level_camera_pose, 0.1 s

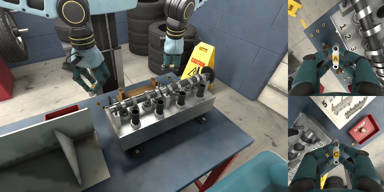R -159 312 403, 0 100 0, -97 0 26, 9, tips 19 -12 129, 19 13 130, -19 13 131, -19 -12 130. L 103 332 554, 0 99 16, -3 16 -99, 9, tips 19 12 130, 19 -13 130, -19 -13 130, -19 12 130. Base. Camera 509, 0 66 75, 100 0 0
R460578351500600500403500526009t500500500i500500500m500500500r500500500 L526583388500599516497516401009t500500500i500500500m500500500r500500500 B500500500

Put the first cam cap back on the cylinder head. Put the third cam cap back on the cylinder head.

R471572341500600500403500475000t500521489i500466478m500464476r500535477 L540574384509599513447516417000t500479488i500535477m500533477r500467478
